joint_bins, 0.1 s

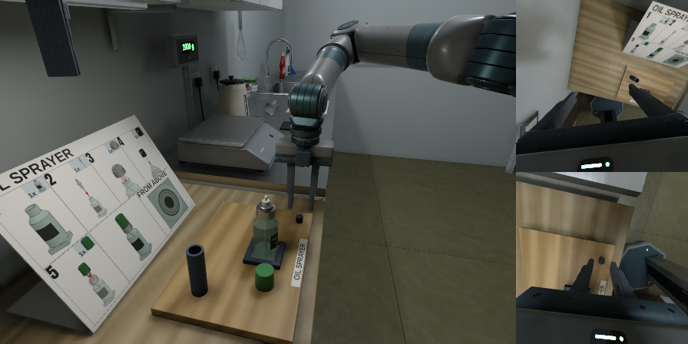R joints 102 83 -124 138 -106 74 -12, 357 -410 75, 0 0 -100, -93 36 0, 40. L joints 113 1 -86 50 105 -108 52, 690 -17 453, 0 0 -100, 0 -100 0, 128. Torso joints 801. Camera 567 211 481, -14 -89 -44, -99 16 0

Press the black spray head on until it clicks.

123 126 126 126 123 123 130 79 128 128 128 128 128 128 128 255 128
